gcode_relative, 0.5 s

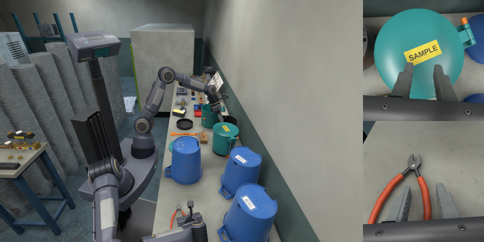R 428 -153 28, -39 61 -69, 85 53 -1, 36. L 531 439 260, 46 -13 -88, 3 -99 17, 29. Base. Camera 546 -633 908, -23 81 -54, 96 28 0

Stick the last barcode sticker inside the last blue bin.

T2 G91 G1 X-76.4 Y95.9 Z-14.0 A-2.4 B1.2 C11.4 S29.0
